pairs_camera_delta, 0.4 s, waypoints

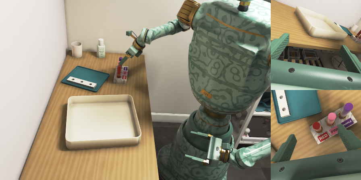R -61 -180 1482, -59 51 63, 36 -53 77, 90. L 232 233 1079, -94 -21 26, 33 -68 65, 110. Camera 904, 9 -80 -59

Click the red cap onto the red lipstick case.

done
